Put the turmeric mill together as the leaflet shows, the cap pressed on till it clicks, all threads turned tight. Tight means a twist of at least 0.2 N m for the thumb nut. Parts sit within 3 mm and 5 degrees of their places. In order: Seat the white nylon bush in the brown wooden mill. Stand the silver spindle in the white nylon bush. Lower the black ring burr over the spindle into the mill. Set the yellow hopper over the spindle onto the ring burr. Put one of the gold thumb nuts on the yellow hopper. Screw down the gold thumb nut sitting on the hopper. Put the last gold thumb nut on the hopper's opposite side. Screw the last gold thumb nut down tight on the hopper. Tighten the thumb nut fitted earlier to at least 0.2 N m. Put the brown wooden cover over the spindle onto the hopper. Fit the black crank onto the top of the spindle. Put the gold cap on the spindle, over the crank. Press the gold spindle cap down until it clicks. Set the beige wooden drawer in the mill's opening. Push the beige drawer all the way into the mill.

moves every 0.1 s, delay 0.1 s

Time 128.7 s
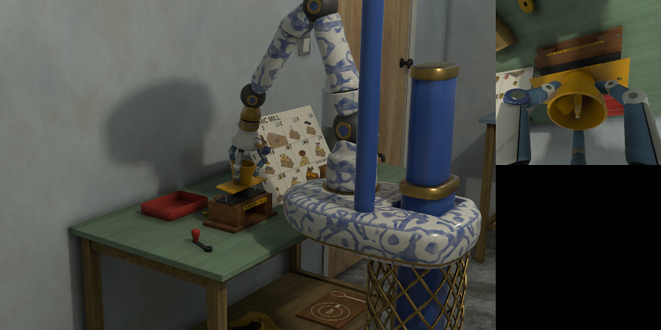C515 R494647776487597521402491483057t500462646i531518646m469519646e546522742

R500505502
R500504500
R500503500
R500502500
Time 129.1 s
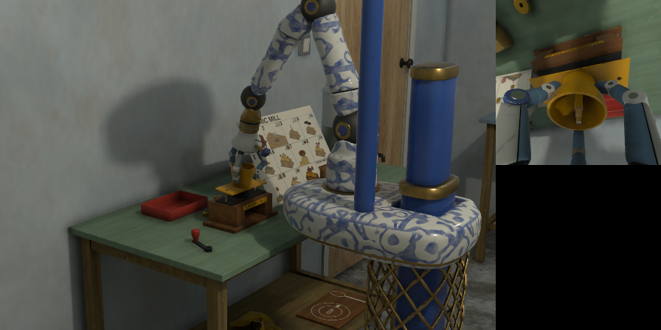C515 R494650776487597519402490485057t500462646i531518646m469519646e545523744

R499500501
R498500501
R498500502499500499500
R498500502498500498500
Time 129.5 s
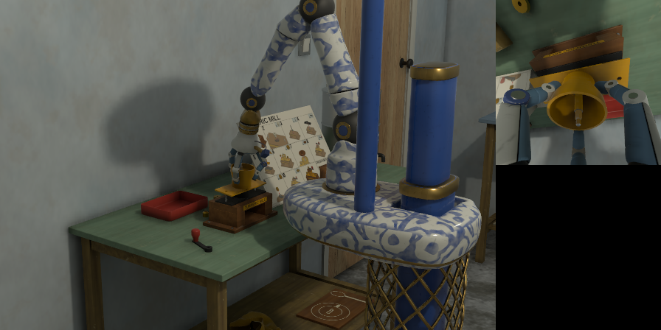C515 R493650776487597519402490485057t500462646i531518646m469519646e544523744

R498500502497500496500
R498501502496500495500
R499501500497500496500
R500501500498500497500
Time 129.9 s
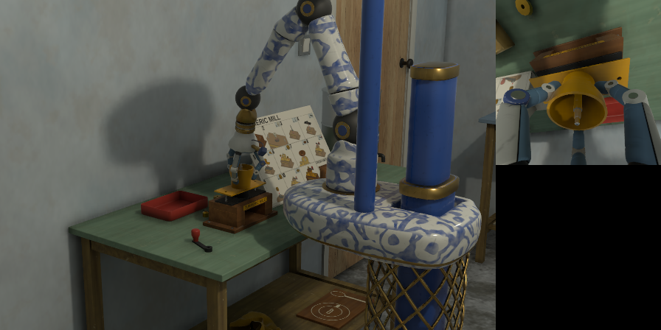C515 R492651777492599514401495485057t500462646i531518646m469519646e542524748

R500501500
R500502500
R500503500
R500504500
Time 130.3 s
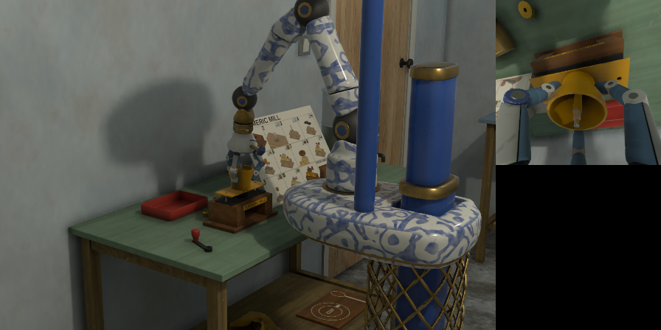C515 R492652777495599512401497485057t500462646i531518646m469519646e541525749

R500506500
R500508500
R501509500
R501508500
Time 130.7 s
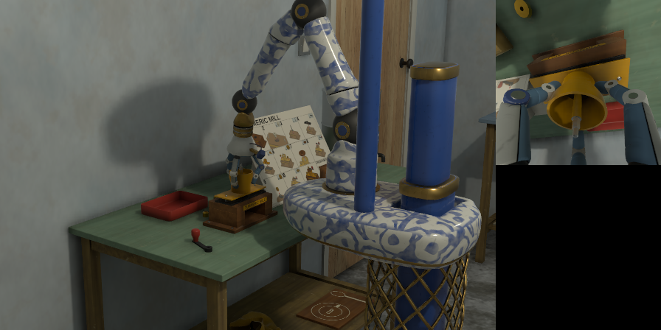C515 R492655777495599512401497485057t500462646i531518646m469519646e539527750

hold
hold
R500500500
hold
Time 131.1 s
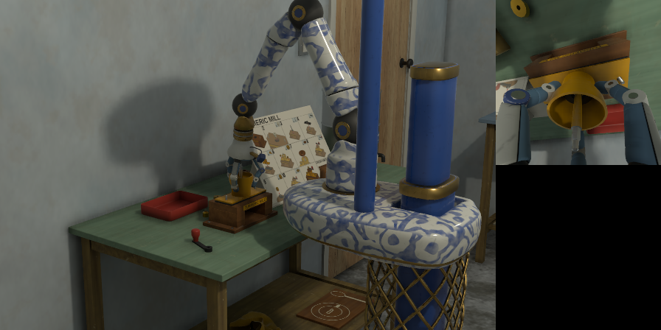C515 R492657777495599512401497485057t500462646i531518646m469519646e537527751

Rt501515496i478489492m521489493
Rt500505499i492496498m507496498
Rt500499500i501500500m499500500
Rt500499500i501500500m499500500
Rt500498500i501501500m499500500
Rt500498500i501501500m499501500
Rt500494500i506504500m495503500
Rt500489500i511506500m489506500
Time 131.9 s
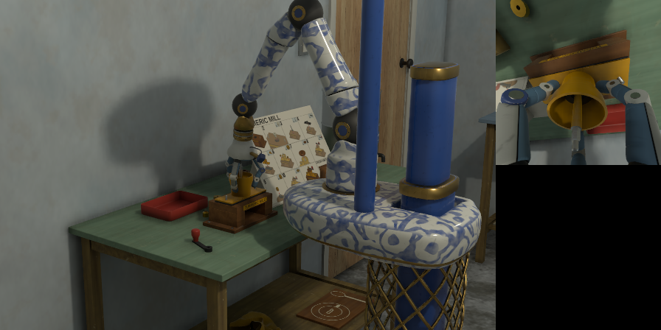C515 R492657777495599512401497485064t500459646i534519646m466520646e537527751

Rt500489500i512507500m488506500
R500500500
Rm496502500
hold
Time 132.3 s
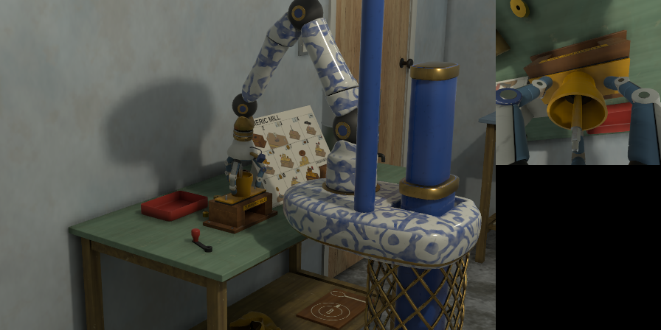C515 R492657777495599512401497485089t500447646i545526646m455526646e537527751

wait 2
R500492500
R500482500
R500469500
R500458500
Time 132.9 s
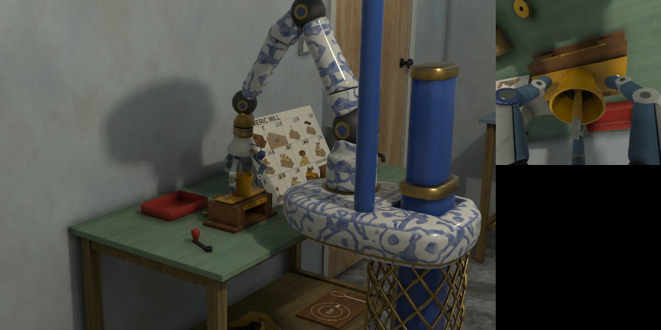C515 R492653777495599513401497485090t500447646i546527646m454527646e540526750

R500453499500500503500
R500452499501499505500t500504500i497498500m503498500
R501458500501499507500t500509500i492495500m508496500
R501465500502500509500t500512500i489494500m511494500
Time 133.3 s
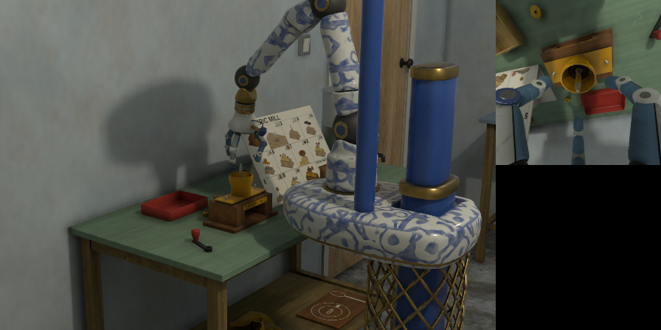C515 R492634777491599514401493484089t500448646i546527646m455526646e553520739

R501476500501500507500t500512500i490494500m510494500
R500485500501500504500t500511500i490494500m510494500
R499493501t500511500i490494500m510494500
Rt500502500i496498499m504498499
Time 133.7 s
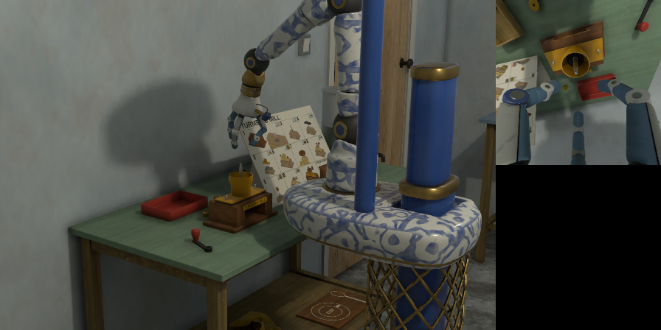C515 R492622777481597516403484484061t500462646i534520646m466520646e562518730

Rt500509498i488493496m512493496
Rt500503500i497498500m503498500
Rt500505499i494497499m506496499
Rt500498501i503502502m497502502 B500497500
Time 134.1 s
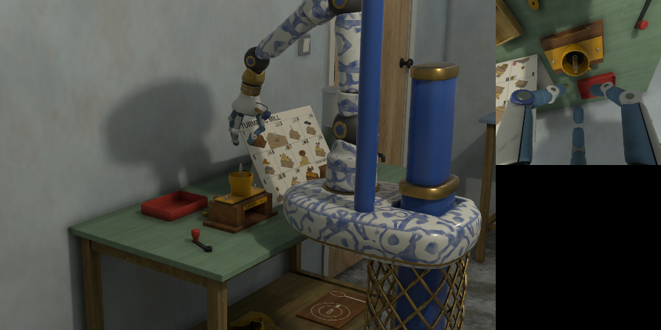C515 R492622777481597516403484484040t500471645i524514644m477514644e562518730

Rt500503499i496498499m504498499 B500491500
R501500501t500498501i502501501m497502501 B500483500
Ri502501501 B500475500
B500468500
